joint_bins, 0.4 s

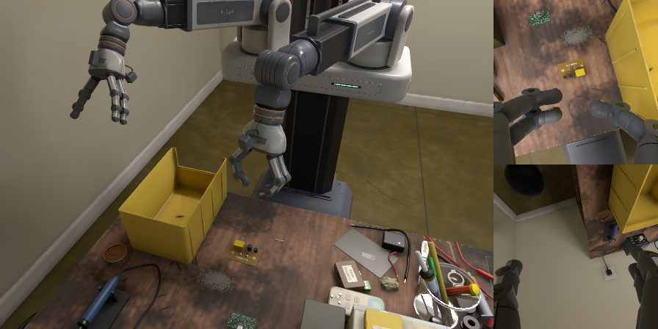R joints 32 97 36 27 -62 -115, 604 -402 234, 69 3 -72, 14 97 18, 126, tips 0 -75 146, 12 74 147, -12 74 147. L joints -18 93 121 -2 -73 89, 644 -12 147, 32 -7 -94, -31 -95 -4, 29, tips 0 23 130, 12 -22 131, -12 -22 131. Torso joints 603. Camera 1164 145 638, -75 -25 -62, -31 95 0

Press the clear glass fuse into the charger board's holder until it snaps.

128 128 128 128 128 128 255 128 128 128 128 128 128 128 128 128 143 107 166 132 102 139 58 128 128 128 128 128 128 128 128 128 128
